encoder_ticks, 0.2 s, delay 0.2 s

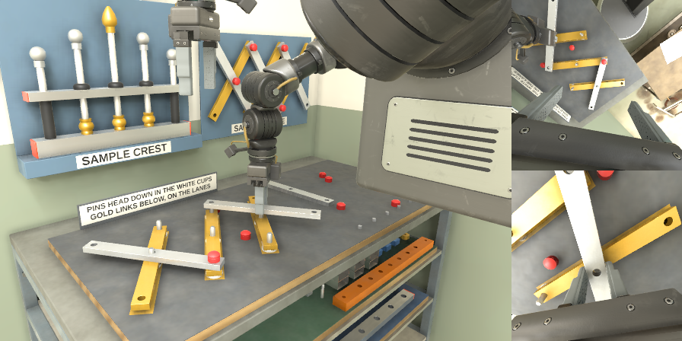R joints 89 11 -117 85 -63 1 -47, 536 -114 67, 0 0 -100, 52 -85 0, 30. L joints 139 9 -129 108 -47 38 -142, 483 109 377, 0 0 -100, -54 84 0, 110. Torso joints 874. Camera -56 524 433, 66 -69 -30, -72 -70 1
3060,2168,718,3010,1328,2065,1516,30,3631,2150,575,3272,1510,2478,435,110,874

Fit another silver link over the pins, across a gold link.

3047,2164,713,2996,1337,2060,1508,1,3631,2151,575,3273,1510,2478,436,110,874
